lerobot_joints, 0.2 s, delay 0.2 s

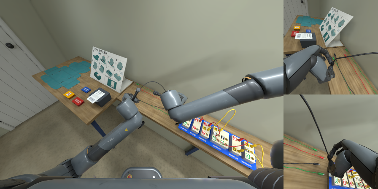R joints 99 66 -122 139 46 -91 151, 479 -208 143, 12 -11 -99, 64 -75 16, 0, tips 17 35 108, 25 56 109, 6 46 63, -14 44 56. L joints 10 19 -46 122 -20 -87 122, 522 39 143, 49 -52 -70, -59 -79 17, 0, tips 18 -35 108, 25 -56 109, 6 -45 64, -14 -44 56. Torso joints 719. Base. Head 0 48. Camera 129 0 622, 67 0 -74, 0 -100 0
{"right_j1.pos": 98.9, "right_j2.pos": 66.2, "right_j3.pos": -121.8, "right_j4.pos": 139.0, "right_j5.pos": 45.9, "right_j6.pos": -90.5, "right_j7.pos": 150.7, "right_grip.pos": 0, "right_thumb_x.pos": 16.7, "right_thumb_y.pos": 35.3, "right_thumb_z.pos": 108.2, "right_index_x.pos": 24.7, "right_index_y.pos": 56.0, "right_index_z.pos": 109.1, "right_middle_x.pos": 5.6, "right_middle_y.pos": 45.7, "right_middle_z.pos": 62.8, "right_ring_x.pos": -13.6, "right_ring_y.pos": 43.5, "right_ring_z.pos": 56.1, "left_j1.pos": 9.9, "left_j2.pos": 19.0, "left_j3.pos": -46.4, "left_j4.pos": 122.2, "left_j5.pos": -19.8, "left_j6.pos": -86.7, "left_j7.pos": 122.4, "left_grip.pos": 0, "left_thumb_x.pos": 17.9, "left_thumb_y.pos": -35.1, "left_thumb_z.pos": 107.8, "left_index_x.pos": 24.8, "left_index_y.pos": -56.1, "left_index_z.pos": 109.2, "left_middle_x.pos": 5.6, "left_middle_y.pos": -45.2, "left_middle_z.pos": 63.5, "left_ring_x.pos": -13.6, "left_ring_y.pos": -43.5, "left_ring_z.pos": 56.2, "t1.pos": 718.7, "forward.pos": 0.0, "left.pos": 0.0, "turn_left.pos": 0.0, "pan.pos": -0.1, "tilt.pos": 47.9}

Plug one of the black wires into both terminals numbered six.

{"right_j1.pos": 94.5, "right_j2.pos": 75.6, "right_j3.pos": -117.7, "right_j4.pos": 142.5, "right_j5.pos": 40.0, "right_j6.pos": -88.8, "right_j7.pos": 151.3, "right_grip.pos": 0, "right_thumb_x.pos": 20.1, "right_thumb_y.pos": 47.9, "right_thumb_z.pos": 100.9, "right_index_x.pos": 23.7, "right_index_y.pos": 44.1, "right_index_z.pos": 101.4, "right_middle_x.pos": 5.6, "right_middle_y.pos": 45.2, "right_middle_z.pos": 62.5, "right_ring_x.pos": -13.5, "right_ring_y.pos": 43.5, "right_ring_z.pos": 55.4, "left_j1.pos": 13.2, "left_j2.pos": 15.5, "left_j3.pos": -48.2, "left_j4.pos": 121.2, "left_j5.pos": -19.9, "left_j6.pos": -90.2, "left_j7.pos": 122.1, "left_grip.pos": 0, "left_thumb_x.pos": 19.7, "left_thumb_y.pos": -47.0, "left_thumb_z.pos": 101.9, "left_index_x.pos": 23.8, "left_index_y.pos": -43.6, "left_index_z.pos": 100.6, "left_middle_x.pos": 5.6, "left_middle_y.pos": -45.2, "left_middle_z.pos": 63.6, "left_ring_x.pos": -13.6, "left_ring_y.pos": -43.5, "left_ring_z.pos": 56.3, "t1.pos": 719.1, "forward.pos": 0.0, "left.pos": 0.0, "turn_left.pos": 0.0, "pan.pos": -0.1, "tilt.pos": 47.9}
